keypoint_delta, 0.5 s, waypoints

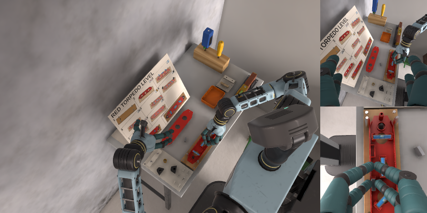R 193 1364 552, -27 90 -34, -79 0 62, 0, tips 19 -6 130, 19 7 130, -19 9 132, -19 -10 132. L -57 1024 456, 33 63 70, 93 -9 -35, 112, tips 19 66 131, 19 -66 131, -19 -66 131, -19 66 131. Base. Camera 2204, -3 88 48, 100 3 0

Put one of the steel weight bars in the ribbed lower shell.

R500486500518501482474500521t500483501i500515501m500514500r500487500 L500500500 B500500500
